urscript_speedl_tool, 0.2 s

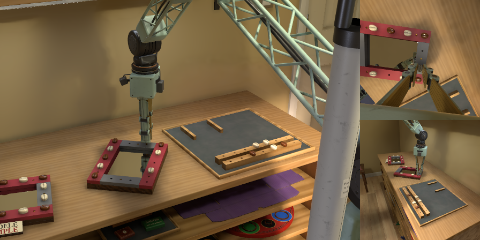R -110 830 1611, 0 100 -1, 15 1 99, 17. Camera 1681, 0 43 90, 100 -1 0

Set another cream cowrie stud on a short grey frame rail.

speedl(in_tool([-0.001, 0.001, 0.041, 0.00, 0.00, 0.00]), a=5)
rq_move(238)
